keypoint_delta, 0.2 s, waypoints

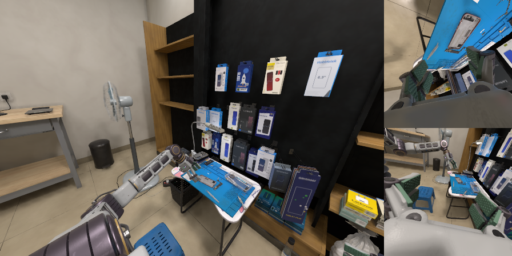R 382 442 188, -63 17 76, 78 13 62, 112. L 34 558 687, 65 76 6, 3 -11 99, 86. Camera 690, 0 33 94, 100 0 0

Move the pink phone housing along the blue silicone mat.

R500500500500499499500499499 L524499512479517499465524501
